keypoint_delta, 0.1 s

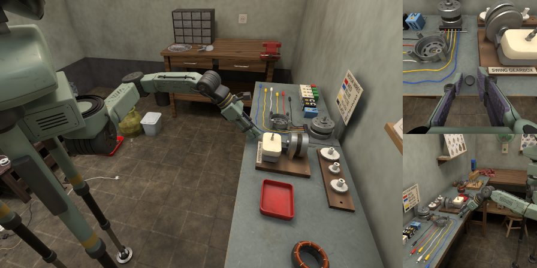R 181 489 641, 68 71 -18, -26 0 -96, 31. Base. Camera 524, -2 62 79, 100 4 0

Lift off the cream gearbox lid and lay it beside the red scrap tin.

R502467494510500539489500462 B500500500
